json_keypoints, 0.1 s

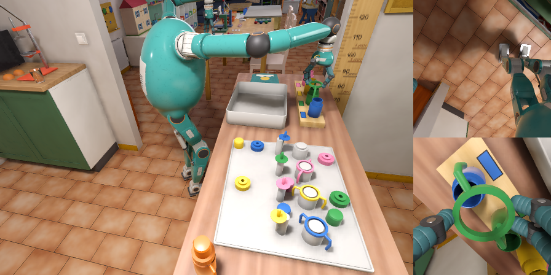R 504 -548 1020, 1 0 -100, -36 93 0, 52, tips 0 -34 145, 12 35 146, -12 34 146. L 329 330 1099, 0 0 -100, 0 -100 0, 126, tips 0 75 145, 12 -74 147, -12 -74 147. Base. Camera -280 -1280 1475, 24 76 -61, 93 -35 -6
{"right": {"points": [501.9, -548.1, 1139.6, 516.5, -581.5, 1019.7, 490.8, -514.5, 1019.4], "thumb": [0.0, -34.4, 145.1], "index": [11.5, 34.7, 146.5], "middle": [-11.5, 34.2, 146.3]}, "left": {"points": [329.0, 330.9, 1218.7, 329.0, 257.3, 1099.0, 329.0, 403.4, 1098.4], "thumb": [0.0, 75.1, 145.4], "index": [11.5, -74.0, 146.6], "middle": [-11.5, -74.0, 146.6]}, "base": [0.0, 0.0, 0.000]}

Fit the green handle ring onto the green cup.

{"right": {"points": [541.6, -508.5, 1134.9, 556.3, -534.7, 1015.3, 531.9, -483.3, 1014.5], "thumb": [0.0, -21.3, 142.2], "index": [11.5, 23.6, 144.6], "middle": [-11.5, 23.8, 144.4]}, "left": {"points": [329.2, 331.1, 1218.2, 329.1, 257.4, 1098.6, 329.1, 403.5, 1097.9]}, "base": [-0.2, -0.2, 0.000]}
